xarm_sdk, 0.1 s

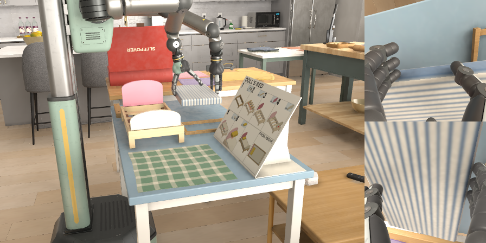R 496 83 156, 27 -1 -96, -96 4 -27, 126, tips 0 -76 145, 23 74 147, 0 74 146, -23 74 146. L 654 74 134, 1 0 -100, -26 -96 0, 77, tips 0 48 145, 23 -46 147, 0 -46 147, -23 -46 147. Base. Camera 99 -1632 534, 20 93 -31, 98 -22 -3
right.set_servo_cartesian([495.5, 83.3, 156.3, -164.4, 0.0, -92.3])
right.set_gripper_position(850)
right.move_thumb(0.0, -75.6, 145.0)
right.move_index(23.0, 74.0, 146.6)
right.move_middle(0.0, 73.9, 146.4)
right.move_ring(-23.0, 73.7, 146.4)
left.set_servo_cartesian([653.5, 74.0, 133.8, -180.0, -0.5, -15.2])
left.set_gripper_position(517)
left.move_thumb(0.0, 48.0, 144.7)
left.move_index(23.0, -46.3, 146.9)
left.move_middle(0.0, -46.4, 146.7)
left.move_ring(-23.0, -46.5, 147.1)
base.move(0.0, 0.0, 0.0)

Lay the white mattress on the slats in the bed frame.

right.set_servo_cartesian([497.3, 83.5, 157.1, -164.0, 0.0, -92.4])
right.move_thumb(0.0, -75.3, 145.1)
right.move_index(23.0, 69.5, 148.2)
right.move_middle(0.0, 69.6, 148.6)
right.move_ring(-23.0, 70.7, 148.4)
left.set_servo_cartesian([651.1, 74.3, 133.4, -180.1, -0.4, -15.4])
left.set_gripper_position(524)
left.move_thumb(0.0, 48.8, 145.3)
left.move_ring(-23.0, -44.7, 147.4)
base.move(-5.6, -5.3, -1.1)
